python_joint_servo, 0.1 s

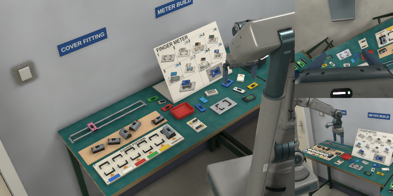R joints -1 -2 -2 120 0 63 -1, 412 -5 291, 0 0 -100, 0 100 0, 110. Torso joints 530. Base. Camera -675 552 1174, 77 -12 -63, -22 -97 -8
arm.servo_j([-0.020, -0.037, -0.034, 2.086, -0.002, 1.092, -0.014])
arm.gripper.move(0.110)
torso.move(0.530)
base.move(0.000, 0.000, 0.000)

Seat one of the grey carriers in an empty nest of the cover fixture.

arm.servo_j([-0.020, -0.027, -0.034, 2.079, -0.001, 1.092, -0.014])
base.move(0.009, 0.000, 0.000)
